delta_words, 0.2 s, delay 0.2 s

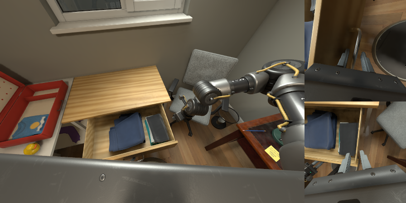R 153 578 294, -21 95 25, 84 5 53, 29. L -128 843 72, 21 77 60, 20 56 -80, 35. Base. Head 3 54. Camera 890, 0 81 58, 100 0 0

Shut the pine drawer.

R right 0 L left 1 away 2 close 35 B500500500 E499500
